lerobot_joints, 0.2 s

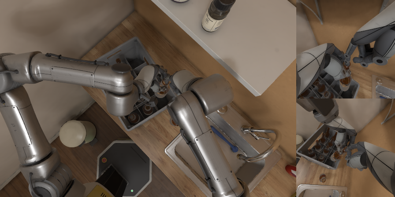R joints 114 24 -70 70 112 -81 3, 621 137 510, -9 -26 -96, 31 91 -27, 0, tips 27 86 101, 31 118 131, 5 43 71, -11 41 63. L joints 114 80 -92 114 -105 63 -66, 626 207 475, 35 -45 -82, -79 -61 0, 21, tips 15 -30 134, 25 -65 136, 7 -69 136, -11 -61 131. Torso joints 886. Camera 472 136 1139, 10 11 -99, 71 -70 -1
{"right_j1.pos": 114.2, "right_j2.pos": 24.2, "right_j3.pos": -70.2, "right_j4.pos": 70.4, "right_j5.pos": 111.6, "right_j6.pos": -80.6, "right_j7.pos": 2.7, "right_grip.pos": 0, "right_thumb_x.pos": 27.3, "right_thumb_y.pos": 85.8, "right_thumb_z.pos": 101.3, "right_index_x.pos": 31.2, "right_index_y.pos": 118.2, "right_index_z.pos": 131.1, "right_middle_x.pos": 5.4, "right_middle_y.pos": 43.3, "right_middle_z.pos": 70.7, "right_ring_x.pos": -10.6, "right_ring_y.pos": 40.8, "right_ring_z.pos": 63.2, "left_j1.pos": 114.2, "left_j2.pos": 80.3, "left_j3.pos": -92.1, "left_j4.pos": 113.6, "left_j5.pos": -104.9, "left_j6.pos": 63.5, "left_j7.pos": -65.6, "left_grip.pos": 20, "left_thumb_x.pos": 15.2, "left_thumb_y.pos": -30.4, "left_thumb_z.pos": 134.3, "left_index_x.pos": 25.0, "left_index_y.pos": -65.4, "left_index_z.pos": 135.7, "left_middle_x.pos": 7.0, "left_middle_y.pos": -68.9, "left_middle_z.pos": 135.8, "left_ring_x.pos": -11.2, "left_ring_y.pos": -60.8, "left_ring_z.pos": 131.3, "t1.pos": 886.3}

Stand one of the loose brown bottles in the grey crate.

{"right_j1.pos": 112.4, "right_j2.pos": 19.7, "right_j3.pos": -71.7, "right_j4.pos": 68.1, "right_j5.pos": 109.0, "right_j6.pos": -77.5, "right_j7.pos": 3.1, "right_grip.pos": 0, "right_thumb_x.pos": 27.5, "right_thumb_y.pos": 85.3, "right_thumb_z.pos": 101.9, "right_index_x.pos": 30.6, "right_index_y.pos": 116.4, "right_index_z.pos": 131.8, "right_middle_x.pos": 5.9, "right_middle_y.pos": 42.6, "right_middle_z.pos": 70.0, "right_ring_x.pos": -10.6, "right_ring_y.pos": 40.8, "right_ring_z.pos": 63.2, "left_j1.pos": 109.6, "left_j2.pos": 83.4, "left_j3.pos": -93.7, "left_j4.pos": 115.0, "left_j5.pos": -109.7, "left_j6.pos": 58.5, "left_j7.pos": -65.5, "left_grip.pos": 5, "left_thumb_x.pos": 14.2, "left_thumb_y.pos": -48.5, "left_thumb_z.pos": 129.3, "left_index_x.pos": 23.3, "left_index_y.pos": -56.1, "left_index_z.pos": 132.4, "left_middle_x.pos": 6.8, "left_middle_y.pos": -61.0, "left_middle_z.pos": 132.9, "left_ring_x.pos": -11.3, "left_ring_y.pos": -61.5, "left_ring_z.pos": 131.3, "t1.pos": 887.0}
